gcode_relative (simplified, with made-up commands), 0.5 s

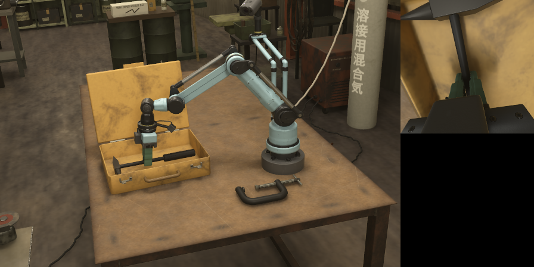R 498 -24 898, 10 2 -99, 20 -98 0, 13. Camera 410 1619 1752, -6 -91 -42, -99 10 -6

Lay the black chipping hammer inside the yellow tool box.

G91 G1 X0.4 Y0.0 Z-36.3 A0.1 B-0.2 C0.0 S40.4
